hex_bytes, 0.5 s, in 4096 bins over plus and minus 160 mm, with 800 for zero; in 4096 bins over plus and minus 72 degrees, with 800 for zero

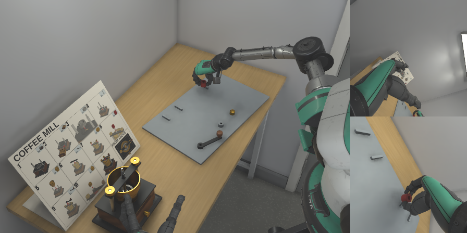R 125 1034 1313, 10 95 29, -94 -1 35, 19, tips 15 29 124, 24 63 125, 6 63 125, -10 41 57, -22 41 52. L -45 700 479, 6 -17 98, 99 -12 -8, 96, tips 15 12 123, 21 -106 124, 4 -106 125, -13 -107 122, -28 -104 102. Base. Camera 1096, 0 69 73, 100 0 0

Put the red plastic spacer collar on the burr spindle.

9D78483AA6A4847704F5680981F7FA7FB7F38058007F37F88058167F77FC80C7F6800800800800800800000800800800800800800800800800800800800800800800800800800
